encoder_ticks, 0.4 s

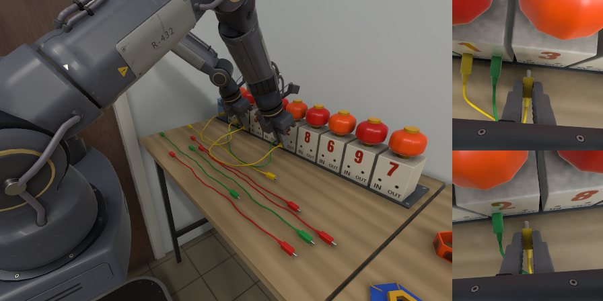R joints -15 63 -1 74 -48 30 51, 658 -55 53, 42 2 -91, -3 -100 -3, 11. L joints -2 59 8 77 -60 33 50, 660 136 54, 42 2 -91, 2 -100 -2, 11. Torso joints 494. Base. Camera 143 -515 379, 49 74 -46, 82 -57 -5
1882,2767,2036,2885,1504,2394,2631,11,2027,2720,2137,2928,1361,2419,2620,11,494,0,0,2048

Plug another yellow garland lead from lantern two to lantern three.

1893,2768,2046,2885,1502,2388,2607,0,2038,2724,2146,2924,1362,2416,2592,0,494,0,0,2048
